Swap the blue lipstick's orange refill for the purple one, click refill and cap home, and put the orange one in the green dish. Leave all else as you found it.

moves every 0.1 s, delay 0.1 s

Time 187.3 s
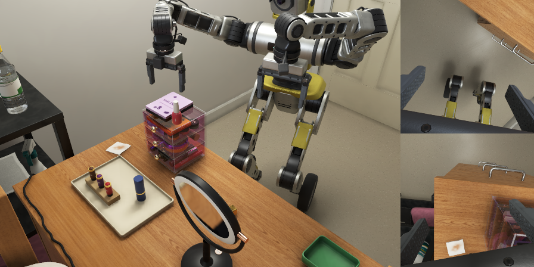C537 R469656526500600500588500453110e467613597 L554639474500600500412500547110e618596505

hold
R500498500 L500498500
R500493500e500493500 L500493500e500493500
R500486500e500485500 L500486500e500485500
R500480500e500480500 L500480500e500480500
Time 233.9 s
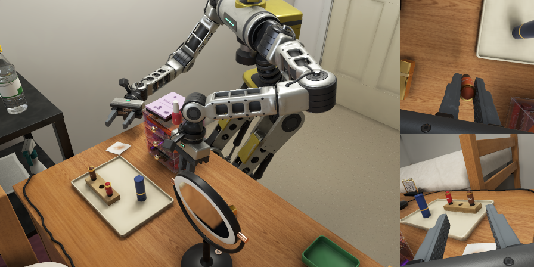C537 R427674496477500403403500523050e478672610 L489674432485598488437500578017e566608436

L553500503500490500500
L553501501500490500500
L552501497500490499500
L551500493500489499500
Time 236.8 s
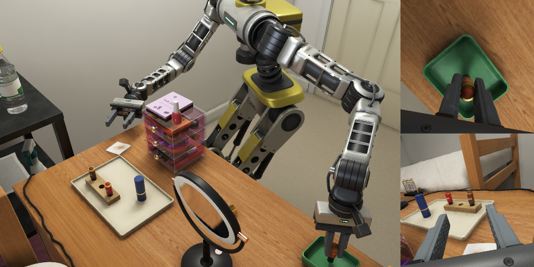C537 R427674496477500403403500523050e479671610 L575687379497598481401500516017e604627456

L500504500e499503500
L500501500
hold
hold
L500500500500500500517
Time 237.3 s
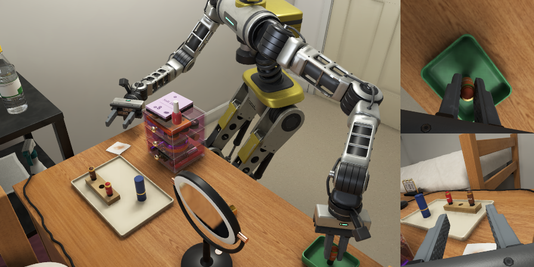C537 R427674496477500403403500523050e479671610 L575688379497598481401500516017e604628457

hold
hold
hold
L500498500
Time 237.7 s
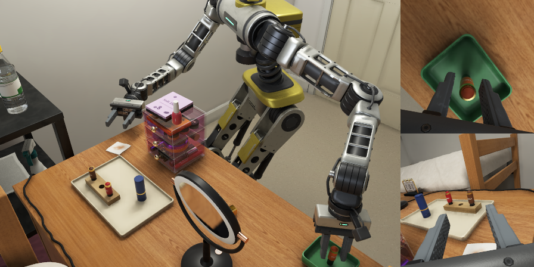C537 R427674496477500403403500523050e479671610 L575688379497598481401500516034e604628457

L500488500
L500476501500500500506
L503464504e505494502
L509457508501500500522e508494506
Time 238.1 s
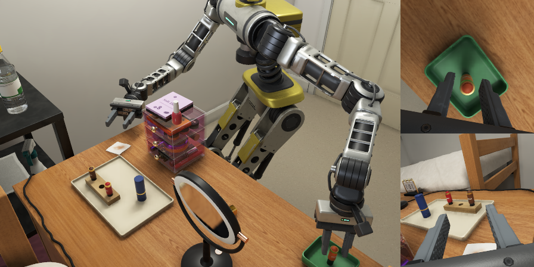C537 R427674496477500403403500523050e479671610 L575683380497598481401500516038e605626457

L518459515e513496512
L523465521500500500510
L522475520
L515483514
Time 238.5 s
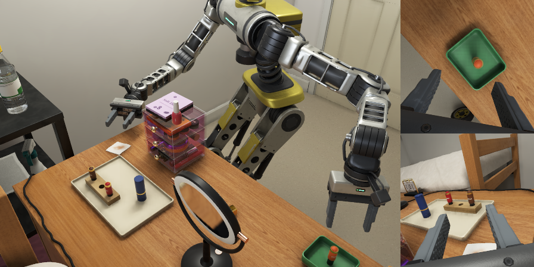C537 R427674496477500403403500523050e479672610 L582665386497598481401500516070e610625462

L507492507
L502498502
hold
hold
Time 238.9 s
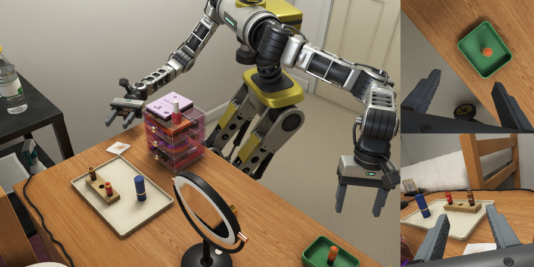C537 R427674496477500403403500523050e479672610 L586661390497598481401500516070e613624466

hold
hold
hold
hold
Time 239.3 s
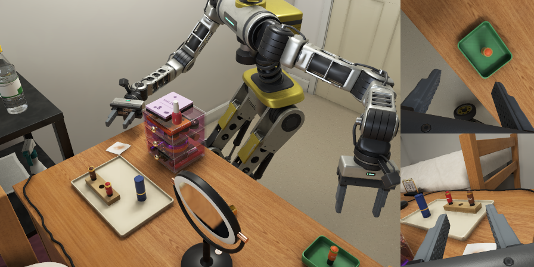C537 R427674496477500403403500523050e479672610 L586661390497598481401500516070e613624465

hold
hold
hold
hold
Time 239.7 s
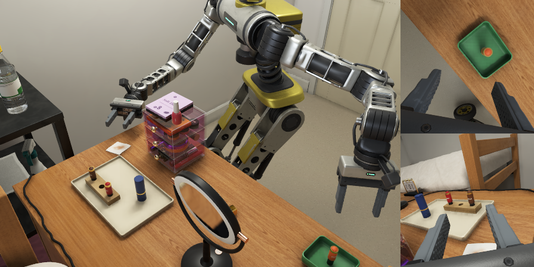C537 R427674496477500403403500523050e479672610 L586661390497598481401500516070e613624465

done
